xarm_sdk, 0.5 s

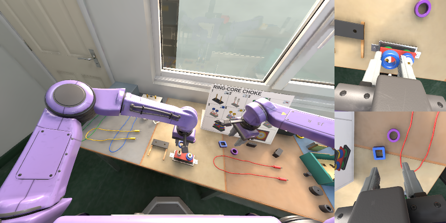R 412 -341 884, 0 0 -100, -99 -14 0, 46. L 397 -74 861, 1 -1 -100, -27 -96 0, 35. Base. Head 0 47. Camera 130 0 1390, 68 0 -73, 0 -100 0
right.set_servo_cartesian([411.5, -340.6, 884.1, -179.9, -0.1, -81.8])
right.set_gripper_position(411)
left.set_servo_cartesian([397.0, -73.8, 861.2, 179.7, -0.5, -15.9])
left.set_gripper_position(313)
base.move(0.0, 0.0, 0.0)
head.move(0.0, 47.0)

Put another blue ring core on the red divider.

right.set_servo_cartesian([411.6, -340.5, 884.0, -179.9, -0.1, -81.8])
left.set_servo_cartesian([370.7, -62.1, 834.5, 179.8, -0.2, -16.0])
left.set_gripper_position(222)
head.move(0.2, 47.0)
